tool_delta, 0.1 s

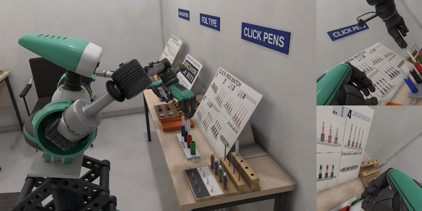R 85 478 990, 4 100 -5, 69 -7 -72, 0, tips 15 39 125, 24 54 126, 6 56 126, -10 40 61, -22 40 55. L 8 507 1245, 51 74 -44, -63 67 39, 8, tips 15 -35 125, 21 -58 125, 4 -59 126, -12 -59 122, -28 -61 110. Base. Camera 1446, -3 40 92, 100 8 0

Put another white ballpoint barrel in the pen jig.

R500497510496503500499t501508498i499497498m500496498r500500500l501500501 L500500500t500500500i500501501m500500500r500500500l500500500 B500500500
